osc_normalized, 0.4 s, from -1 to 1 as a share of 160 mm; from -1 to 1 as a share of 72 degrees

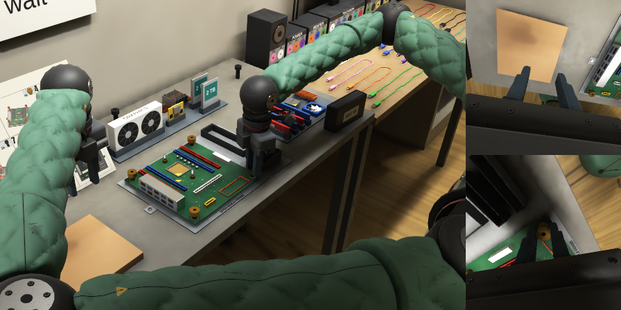R 626 -74 41, 0 0 -100, -91 41 0, 22. L 758 336 175, 0 0 -100, -6 -100 1, 42. Camera 50 830 823, 48 -67 -57, -80 -60 3

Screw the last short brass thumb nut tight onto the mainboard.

[0.004, -0.003, -0.002, -0.003, -0.001, -0.546, 1.00, 0.000, 0.002, 0.000, 0.000, 0.000, 0.000, 0.23]
